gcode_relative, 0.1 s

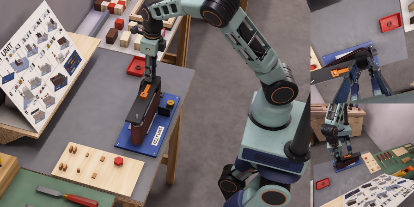R 499 -108 166, 0 0 -100, -4 -100 0, 35. Base. Camera 96 1234 1400, 19 -68 -71, -95 -30 3

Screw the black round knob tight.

G91 G1 X0.0 Y0.0 Z0.0 A-0.1 B-0.1 C-2.8 S46.7
